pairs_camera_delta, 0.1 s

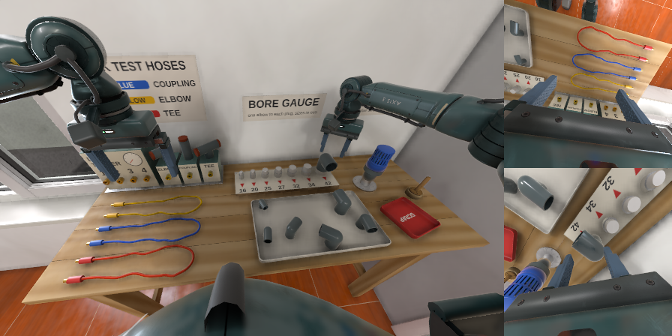R 287 -61 600, 1 75 66, -87 -33 38, 57. L -225 8 348, 0 75 66, -99 7 -8, 110. Base. Camera 482, 0 -75 -66

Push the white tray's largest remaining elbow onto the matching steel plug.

R: position x=+2 y=+12 z=-27 rotation rx=+0.0 ry=+20.8 rz=+18.5 grip=-7 | L: position x=+0 y=+0 z=+0 | base forward=+0 left=+0 turn_left=+0.0
